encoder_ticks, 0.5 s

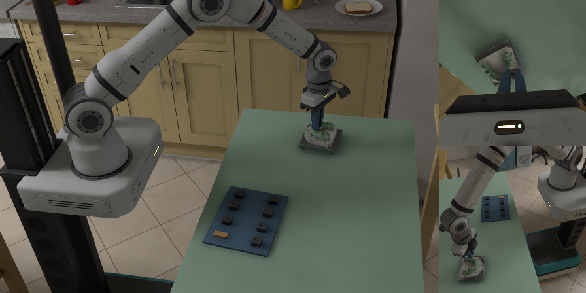R joints -28 49 82 0 48 60, 613 300 90, 0 0 -100, -52 -85 0, 9. Torso joints 580. Base. Camera 657 -979 968, -21 77 -60, 98 21 -8
1725,2610,2985,2050,2597,2729,9,580,0,0,2048

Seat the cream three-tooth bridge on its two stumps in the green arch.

1720,2628,2964,2052,2598,2732,0,580,0,0,2048
